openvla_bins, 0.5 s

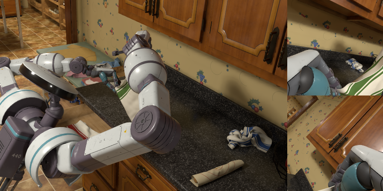R 9 -206 1566, 22 39 89, 10 -92 38, 0, tips 15 55 152, 30 59 154, 6 68 156. L -153 -36 1852, 49 85 -22, -84 39 -37, 0, tips 20 -51 153, 30 -63 155, 6 -60 154. Base. Camera 1957, 6 -88 -47

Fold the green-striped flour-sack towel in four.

126 158 135 127 144 147 0 128 128 128 128 128 128 128 128 128 104 99 146 173 119 126 0 128 128 128 128 128 128 128 128 128 128 128 128
